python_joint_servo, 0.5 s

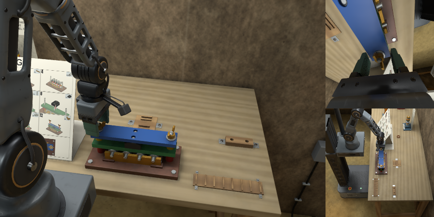R joints 10 15 136 0 29 -91, 366 -54 974, 0 0 -100, -99 17 0, 54. Torso joints 584. Base. Camera -247 -308 1522, 80 8 -60, 13 -99 3
arm.servo_j([0.176, 0.269, 2.374, 0.005, 0.499, -1.580])
arm.gripper.move(0.054)
torso.move(0.584)
base.move(0.000, 0.000, 0.000)

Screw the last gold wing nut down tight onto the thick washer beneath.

arm.servo_j([0.176, 0.265, 2.375, 0.005, 0.501, -1.580])
arm.gripper.move(0.012)
